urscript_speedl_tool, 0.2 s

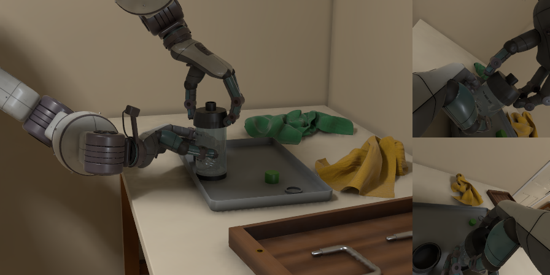R 11 349 1353, 0 100 0, 90 0 -43, 72, tips 23 10 153, 30 102 155, 5 103 155. L 2 427 1350, 97 24 7, 7 0 -100, 63, tips 22 -16 153, 29 -99 155, 5 -100 155. Camera 498, 0 29 96, 100 0 0

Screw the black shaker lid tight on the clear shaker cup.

speedl(in_tool([-0.001, 0.001, -0.009, 0.00, 0.00, -0.07]), a=5) # right
rq_move(100) # right
set_thumb([0.004, -0.005, 0.000]) # right
set_index([0.000, 0.006, 0.000]) # right
set_middle([-0.001, 0.005, 0.000]) # right
speedl(in_tool([0.000, -0.001, 0.000, 0.00, 0.00, 0.00]), a=5) # left
rq_move(153) # left
set_thumb([0.000, 0.000, 0.000]) # left
set_index([0.000, 0.000, 0.000]) # left
set_middle([0.000, 0.000, 0.000]) # left
